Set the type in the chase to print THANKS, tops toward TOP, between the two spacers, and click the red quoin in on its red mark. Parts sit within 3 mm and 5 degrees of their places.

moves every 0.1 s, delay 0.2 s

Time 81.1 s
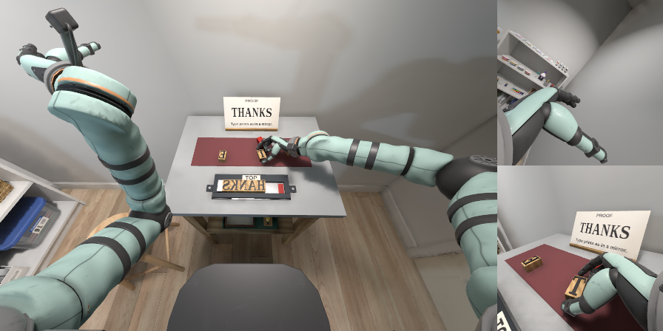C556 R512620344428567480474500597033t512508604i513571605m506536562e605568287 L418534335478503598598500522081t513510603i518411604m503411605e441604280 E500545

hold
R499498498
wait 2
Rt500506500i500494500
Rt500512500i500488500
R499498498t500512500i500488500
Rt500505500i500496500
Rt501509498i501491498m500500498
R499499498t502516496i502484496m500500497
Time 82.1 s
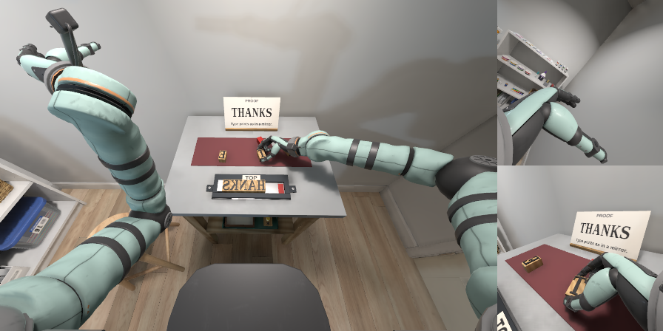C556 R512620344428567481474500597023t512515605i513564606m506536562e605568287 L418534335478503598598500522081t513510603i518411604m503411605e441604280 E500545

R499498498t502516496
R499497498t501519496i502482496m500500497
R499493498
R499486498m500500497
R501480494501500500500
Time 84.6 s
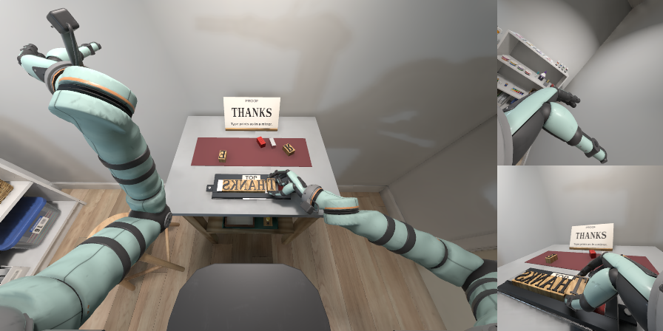C556 R518617310420560509500486599022t512516604i513563605m506538553e617597246 L418534336478503598598500522081t513510603i518411604m503411605e440604280 E500545

R498502500492500498500
R497502501491500496500
R497502501492500494500
R496501501495500495500
R496499500498500497500
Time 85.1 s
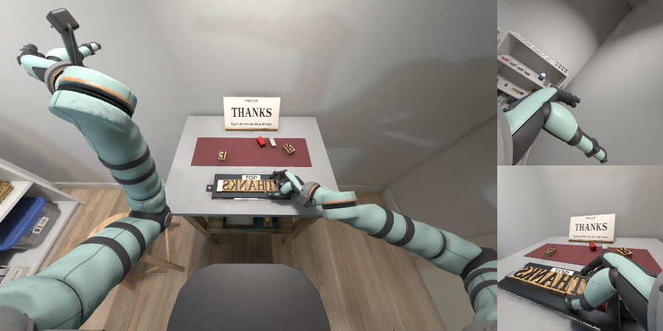C556 R517619311424565500500500600021t512517604i513564605m506538553e617594253 L418534336478503598598500522081t513510603i518411604m503411605e440604280 E500545

R497498499
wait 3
Rt501508499i501490499
Rt501500500i500499500
Rt500499500i500501500
Rt500499500i500502500
R499499500t500498500i500502500
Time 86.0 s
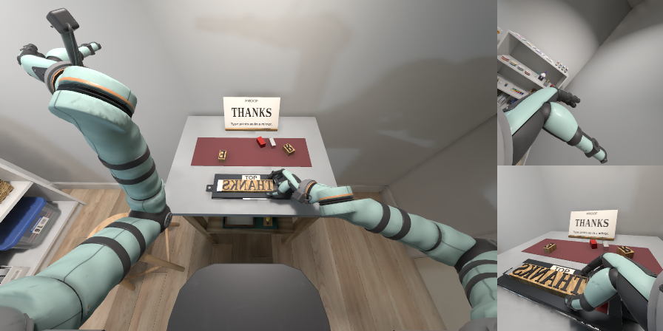C556 R517619311426567500500501600023t512515604i512564606m506538553e616594255 L418534336478503598598500522081t513510603i518411604m503411605e440604280 E500545

Rt500498500i500502500
Rt501492500i501507500m500499504
Rt501492500i501506500m500499506
Rt501495500i501503500m500499506
Rm500500505
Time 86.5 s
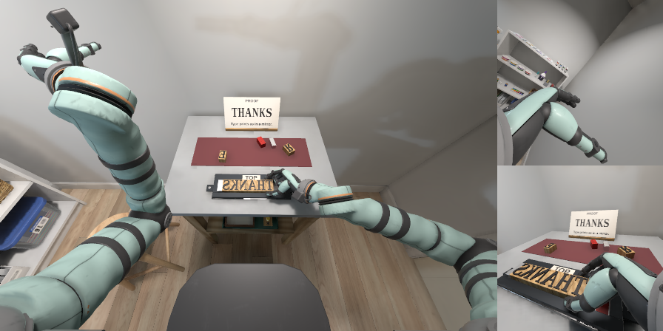C556 R517619311425567499500501600031t512510605i512570606m506537555e616594255 L418534336478503598598500522081t513510603i518411604m503411605e440604280 E500545

R499494499i500499500m500500504
R499486499
R501479505
R504476517
R506479530500497500500
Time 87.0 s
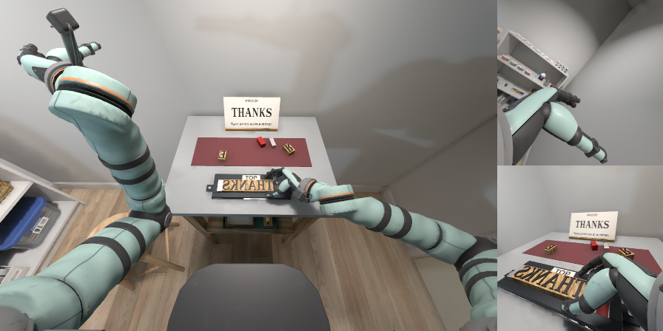C556 R517614312426567500500501600034t513507604i513571606m506536562e617591258 L418534336478503598598500522081t513510603i518411604m503411605e440604280 E500545

R508489541500494500500
R510495547500493500500
R510497548500492501500
R510498547500492501500
R511498548501493501500
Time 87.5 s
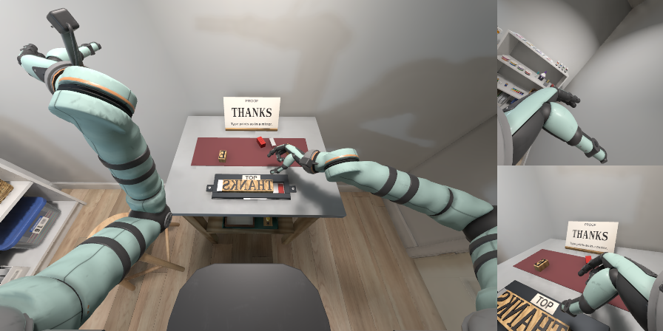C556 R521609332426566492490501600034t513507604i513571606m506536562e617575272 L418534336478503598598500522081t513510603i518411604m503411605e440604280 E500545

R511501546501494500500
R509505542501495500500
R506510529501496500500
R503515513
R500512504500500500500
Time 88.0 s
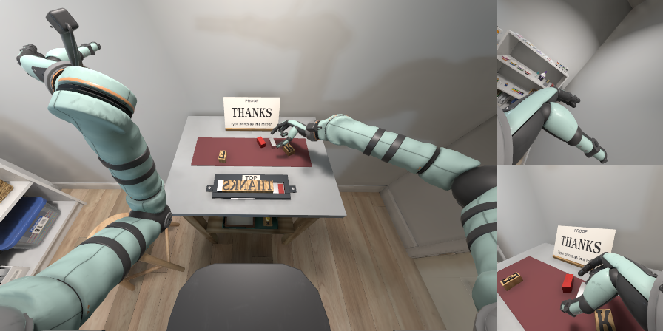C556 R526610357426565484479500598034t513507604i513571606m506536562e607572283 L418534335478503598598500522081t513510603i518411604m503411605e441604280 E500545

R499505499
hold
hold
hold
R497505499500499500500
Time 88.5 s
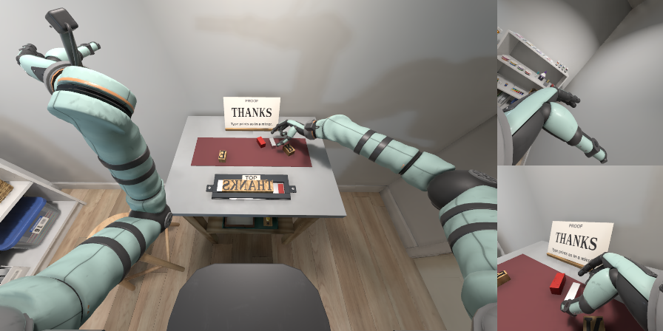C556 R527615359426565483478500598034t513507604i513571606m506536562e605575284 L418534335478503598598500522081t513510603i518411604m503411605e441604280 E500545

R494510499
R495511499501499500500
R498510498
R500505498500500500500
hold
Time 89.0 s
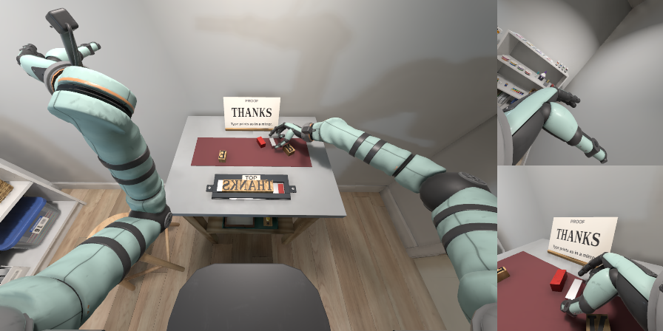C556 R525620359426565482476500597034t513507604i513571606m506536562e603579283 L418534335478503598598500522081t513510603i518411604m503411605e441604280 E500545

hold
Rt500506500i500496500
Rt500511500i500490500
Rt500512500i500489500
Rt500501500i500498500
Rt501506499i501494499m500500499
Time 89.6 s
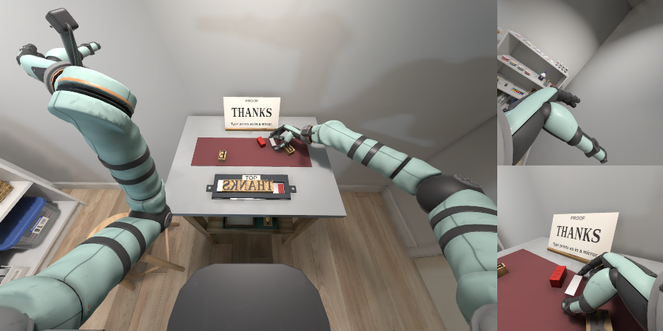C556 R525621359426565482476500597025t513514605i513565606m506536562e603580283 L418534335478503598598500522081t513510603i518411604m503411605e441604280 E500545

Rt501513497i501487497m500500497
Rt501517496i501483496
Rm500500497
Rt501518496i502482496m500500497
R499497499
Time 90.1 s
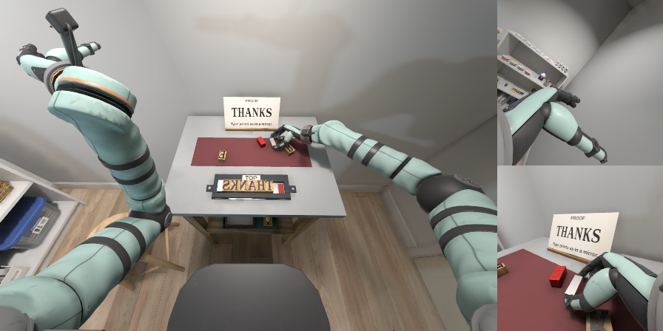C556 R525621359426565482476500597021t513516604i512563605m506536559e603580283 L418534335478503598598500522081t513510603i518411604m503411605e441604280 E500545

R499492499m500500497
R500484499
R500477494
R500472483501501500500m500500498
R501476471502504501500
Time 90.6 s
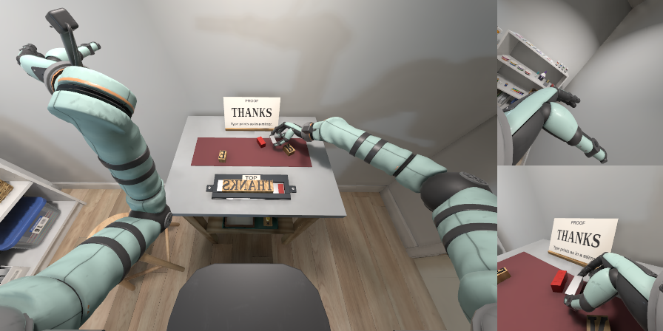C556 R525615358426565482476500597021t513516604i512563605m506536555e605576284 L418534335478503598598500522081t513510603i518411604m503411605e441604280 E500545

R501486458503506503500
R500494449504506504500m500501499e527501470
R498497446504507504500e521531458
R498499447504508504500e514545451
R500499449505508504500
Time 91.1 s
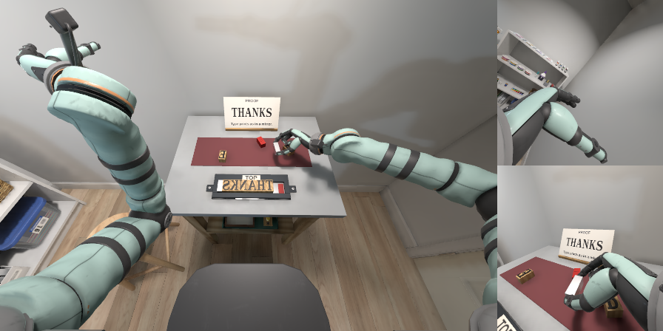C556 R525608333422562496489492599022t513516604i512563605m506537553e620574269 L418533335479503598598500521081t513510603i518411604m503411605e440604280 E500545

R500501452505507504500
R500505456504506503500
R500510466503504502500
R500514482
R499512493
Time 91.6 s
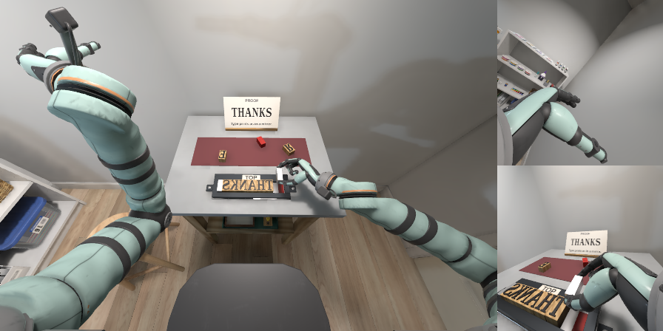C556 R526611313419558509500484599022t513516604i512563605m506537553e621594242 L418533336479503598598500521081t513510603i518411604m503411605e440604280 E500545

hold
R500501499
hold
hold
hold
